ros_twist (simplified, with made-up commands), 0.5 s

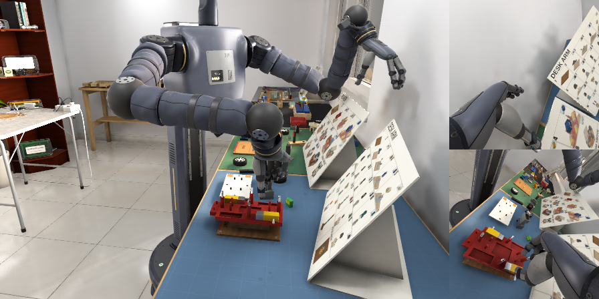R 524 -210 877, 2 -1 -100, -52 86 -2, 16, tips 15 25 124, 15 69 126, 6 44 74, -10 40 66, -22 39 59. L 552 265 1096, 0 0 -100, -100 0 0, 96, tips 15 12 123, 21 -106 124, 4 -106 125, -13 -107 122, -28 -104 102. Base. Camera 967 -722 1216, -71 62 -33, 66 75 0

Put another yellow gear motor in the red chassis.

right_twist: {linear: {x: -0.043, y: 0.005, z: 0.033}, angular: {x: 0.01, y: 0.00, z: -0.70}}
right_gripper: {position: 0.016}
right_thumb: {thumb_x: 0.000, thumb_y: 0.000, thumb_z: 0.000}
right_index: {index_x: 0.000, index_y: 0.000, index_z: 0.000}
right_middle: {middle_x: 0.000, middle_y: 0.000, middle_z: 0.000}
right_ring: {ring_x: 0.000, ring_y: 0.000, ring_z: 0.000}
right_little: {little_x: 0.000, little_y: 0.000, little_z: 0.000}
left_twist: {linear: {x: 0.000, y: 0.000, z: 0.000}, angular: {x: 0.00, y: 0.00, z: 0.00}}
left_gripper: {position: 0.096}
left_thumb: {thumb_x: 0.000, thumb_y: 0.000, thumb_z: 0.000}
left_index: {index_x: 0.000, index_y: 0.000, index_z: 0.000}
left_middle: {middle_x: 0.000, middle_y: 0.000, middle_z: 0.000}
left_ring: {ring_x: 0.000, ring_y: 0.000, ring_z: 0.000}
left_little: {little_x: 0.000, little_y: 0.000, little_z: 0.000}
cmd_vel: {linear: {x: 0.000, y: 0.000}, angular: {z: 0.000}}
